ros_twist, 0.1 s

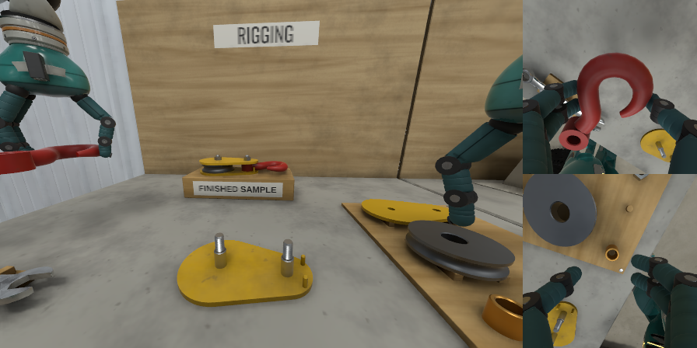R 341 -205 93, 0 -1 -100, -92 -40 1, 56, tips 0 -41 146, 12 32 147, -12 32 147. L 470 349 140, -1 -1 -100, 64 -77 0, 68, tips 0 47 145, 12 -39 147, -12 -38 147. Base. Head 4 14. Camera 202 7 174, 97 7 -24, 7 -100 0

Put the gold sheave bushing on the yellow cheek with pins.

right_twist: {linear: {x: 0.002, y: 0.001, z: -0.036}, angular: {x: 0.00, y: 0.00, z: 0.00}}
right_gripper: {position: 0.044}
right_thumb: {thumb_x: 0.000, thumb_y: 0.000, thumb_z: 0.000}
right_index: {index_x: 0.000, index_y: -0.026, index_z: -0.005}
right_middle: {middle_x: 0.000, middle_y: -0.026, middle_z: -0.005}
left_twist: {linear: {x: 0.000, y: 0.000, z: 0.000}, angular: {x: 0.00, y: 0.00, z: 0.00}}
left_gripper: {position: 0.053}
left_thumb: {thumb_x: 0.000, thumb_y: 0.000, thumb_z: 0.000}
left_index: {index_x: 0.000, index_y: 0.000, index_z: 0.000}
left_middle: {middle_x: 0.000, middle_y: 0.000, middle_z: 0.000}
cmd_vel: {linear: {x: 0.000, y: 0.000}, angular: {z: 0.00}}
head: {pan: 0.00, tilt: 0.00}
